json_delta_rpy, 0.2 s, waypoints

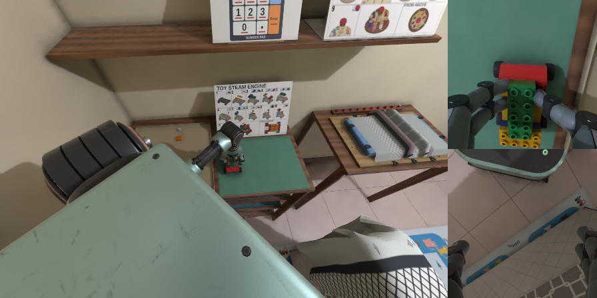R 102 -332 592, 0 0 -100, 97 26 0, 126, tips 0 -75 146, 12 74 147, -12 74 147. L 421 299 874, 6 -2 -100, -75 66 -6, 25, tips 0 20 144, 12 -22 146, -12 -22 146. Base. Head 44 56. Camera 98 47 1591, 41 39 -83, 69 -72 0

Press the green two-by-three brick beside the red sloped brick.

{"right": {"position": {"x": 1.2, "y": 0.5, "z": 0.4}, "rotation": {"roll": -0.1, "pitch": 0.2, "yaw": 0.0}, "thumb": {"thumb_x": 0.0, "thumb_y": 0.1, "thumb_z": 0.0}, "index": {"index_x": 0.0, "index_y": -0.1, "index_z": 0.0}, "middle": {"middle_x": 0.0, "middle_y": -0.1, "middle_z": 0.0}}, "left": {"position": {"x": -0.4, "y": 0.5, "z": 0.0}, "grip": 0.09, "thumb": {"thumb_x": 0.0, "thumb_y": -2.9, "thumb_z": -1.0}, "index": {"index_x": 0.0, "index_y": 2.5, "index_z": -0.5}, "middle": {"middle_x": 0.0, "middle_y": 2.5, "middle_z": -0.5}}, "base": {"forward": 0.1, "left": 0.0, "turn_left": 0.0}, "head": {"pan": -0.1, "tilt": 0.0}}
